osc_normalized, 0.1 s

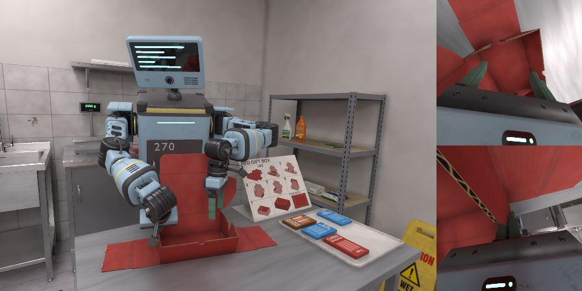R 474 -105 62, -69 0 -73, 0 -100 0, 2. L 522 87 131, 3 -1 -100, 85 -53 3, 90. Base. Camera 1286 -147 480, -94 29 -16, 29 96 3

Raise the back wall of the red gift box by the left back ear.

[0.000, 0.000, 0.000, 0.000, 0.000, 0.000, 1.00, 0.011, 0.073, -0.019, -0.007, 0.004, 0.225, -0.82, 0.000, 0.000, 0.000]
